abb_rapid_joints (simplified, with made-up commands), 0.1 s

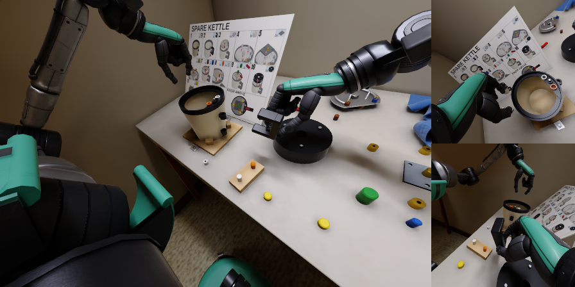R joints 98 9 -75 74 131 -70 -30, 433 171 113, -53 20 -82, -8 96 28, 4, tips 15 33 124, 16 58 125, 6 45 62, -10 42 56, -22 42 51. L joints 132 105 -79 117 92 -87 12, 423 457 200, 0 1 -100, -100 0 0, 21, tips 15 -21 124, 15 -72 125, 6 -43 74, -10 -40 66, -22 -40 59. Torso joints 123. Base. Head 44 34. Camera 190 62 354, 40 58 -71, 66 -72 -20
T_ROB_R: MoveAbsJ [98.2,9.2,-75.4,74.4,131.2,-69.8,-30.3], v10, fine, tool0;
T_ROB_R: g_MoveTo 3.7;
T_ROB_R: Set_thumb [14.6,33.0,123.9];
T_ROB_R: Set_index [15.8,58.3,125.1];
T_ROB_R: Set_middle [6.4,45.2,62.3];
T_ROB_R: Set_ring [-10.4,42.4,55.9];
T_ROB_R: Set_little [-22.2,42.0,50.6];
T_ROB_L: MoveAbsJ [132.0,104.9,-79.5,116.9,91.7,-87.4,11.7], v10, fine, tool0;
T_ROB_L: g_MoveTo 21.3;
T_ROB_L: Set_thumb [15.4,-21.5,124.2];
T_ROB_L: Set_index [15.3,-72.2,125.0];
T_ROB_L: Set_middle [6.4,-43.4,74.3];
T_ROB_L: Set_ring [-9.9,-40.1,66.1];
T_ROB_L: Set_little [-21.8,-39.5,59.5];
Set_torso [123.2];
Set_base [0.0,0.0,0.0];
Set_head [44.0,34.1];

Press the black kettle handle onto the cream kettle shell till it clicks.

T_ROB_R: MoveAbsJ [98.6,2.1,-76.9,66.5,131.3,-69.0,-23.0], v400, fine, tool0;
T_ROB_R: g_MoveTo 0.0;
T_ROB_R: Set_thumb [16.9,52.5,117.1];
T_ROB_R: Set_index [18.8,40.3,118.1];
T_ROB_R: Set_middle [6.4,45.2,62.2];
T_ROB_R: Set_ring [-10.6,42.6,55.8];
T_ROB_R: Set_little [-21.7,42.1,50.5];
T_ROB_L: MoveAbsJ [132.0,104.9,-79.5,116.9,91.7,-87.4,11.6], v10, fine, tool0;
T_ROB_L: g_MoveTo 21.2;
T_ROB_L: Set_thumb [15.6,-21.6,124.3];
T_ROB_L: Set_index [15.2,-72.4,125.1];
T_ROB_L: Set_middle [6.3,-43.4,74.9];
T_ROB_L: Set_ring [-9.7,-40.1,66.6];
T_ROB_L: Set_little [-21.4,-39.7,59.6];
